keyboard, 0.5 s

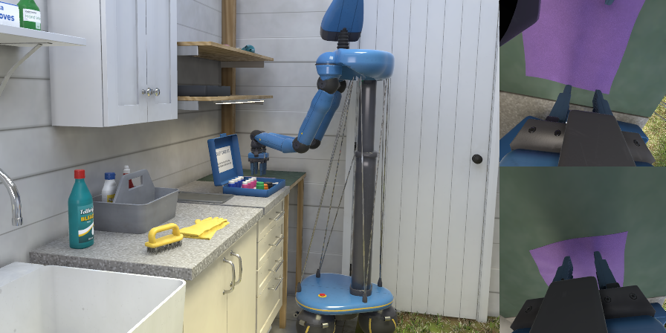R 71 501 3344, -2 100 -6, 96 0 -29, 43. L 48 482 3185, 3 100 9, 97 -1 -23, 43. Base. Camera 538, 0 14 99, 100 -1 0

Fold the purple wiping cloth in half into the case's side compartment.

R> a3 f5 w10 L> a25 f21 w20 k1 e3
